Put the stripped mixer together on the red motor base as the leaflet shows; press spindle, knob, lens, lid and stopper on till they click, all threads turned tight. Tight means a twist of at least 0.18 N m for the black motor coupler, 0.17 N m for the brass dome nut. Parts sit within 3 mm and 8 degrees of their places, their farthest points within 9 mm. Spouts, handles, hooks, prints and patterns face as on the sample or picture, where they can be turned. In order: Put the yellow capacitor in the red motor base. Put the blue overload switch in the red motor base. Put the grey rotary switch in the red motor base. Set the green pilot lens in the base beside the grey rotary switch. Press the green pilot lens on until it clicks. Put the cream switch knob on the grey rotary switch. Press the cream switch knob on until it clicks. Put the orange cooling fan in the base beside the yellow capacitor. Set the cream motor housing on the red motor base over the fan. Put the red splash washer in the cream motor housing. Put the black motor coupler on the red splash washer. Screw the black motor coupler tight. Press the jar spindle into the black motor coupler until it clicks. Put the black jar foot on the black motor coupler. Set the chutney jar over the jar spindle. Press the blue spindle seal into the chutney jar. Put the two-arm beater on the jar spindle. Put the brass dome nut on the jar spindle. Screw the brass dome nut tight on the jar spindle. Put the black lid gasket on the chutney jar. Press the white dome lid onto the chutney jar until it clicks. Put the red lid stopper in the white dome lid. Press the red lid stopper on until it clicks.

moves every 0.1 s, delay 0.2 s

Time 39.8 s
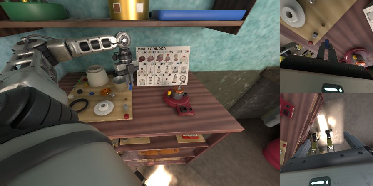C542 R584551268500600500574500433110e612506202 L494579351510599486579500561012e422529331 E542542

L556489503500480499500
L555488504500480500500
L555489504500481500500
L555489505500481499500
L556489506500480499500e551485503
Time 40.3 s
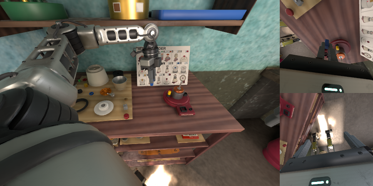C542 R584550268500600500574500433110e612506202 L524572352514599491552501585012e446521340 E542542

L556488507501480499500e552485499
L555489508501481500500e554488495
L554493508500481500500
L551502508500482500500
L546514508501484499500
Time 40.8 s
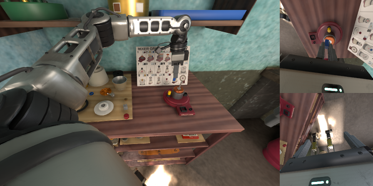C542 R584550268500600500574500433110e612506202 L554567356517599496519501598012e475515338 E542542

L537531507501487499500
L528543506501490500500
L517546504500493500500
L509541502500496500500
L503529502
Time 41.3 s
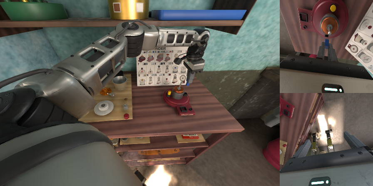C542 R584550268500600500574500433110e612506202 L572583358517599500497500600012e495524333 E542542

L500517501
L500507500
L499502500
hold
hold
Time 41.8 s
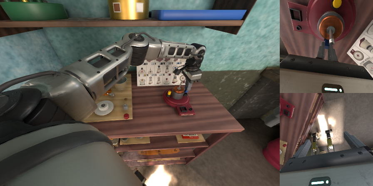C542 R584550268500600500574500433110e612506202 L573592359517599501496500600012e496528333 E542542

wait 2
L501502500
L501505500
L501509499
L500512499
L500513500
L500513500
L500515500500500500500
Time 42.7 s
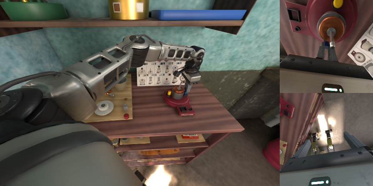C542 R584550268500600500574500433110e612506202 L573596359517598501496500600012e497530333 E542542

L500516500
hold
L499508500
L499505500
L499503500
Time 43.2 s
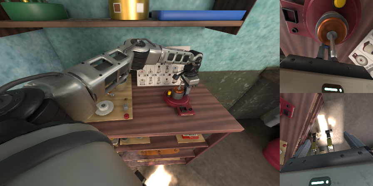C542 R584550268500600500574500433110e613507203 L573599359518598501495500600012e497532333 E542542

L499502500
hold
hold
L500502500500500500513
hold
hold
